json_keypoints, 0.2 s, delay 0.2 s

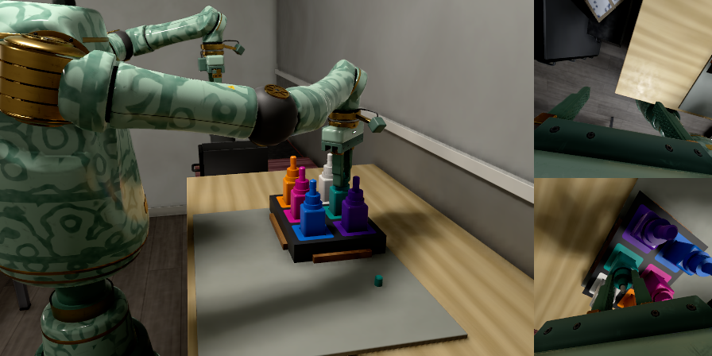R 574 -22 129, 0 0 -100, -75 -66 0, 29. L 367 458 253, 1 0 -100, 0 -100 0, 110. Base. Camera 196 -868 449, 22 92 -33, 97 -24 -2
{"right": {"points": [573.1, -21.3, 248.9, 592.0, -5.4, 129.0, 555.2, -37.7, 128.9]}, "left": {"points": [365.7, 458.5, 373.4, 366.6, 393.2, 253.6, 366.6, 523.2, 253.2]}, "base": [0.0, 0.0, 0.000]}

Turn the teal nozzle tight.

{"right": {"points": [573.3, -19.8, 249.2, 590.1, -18.7, 129.2, 556.6, -22.5, 129.2]}, "left": {"points": [365.9, 458.3, 373.5, 366.8, 393.0, 253.6, 366.8, 523.0, 253.3]}}
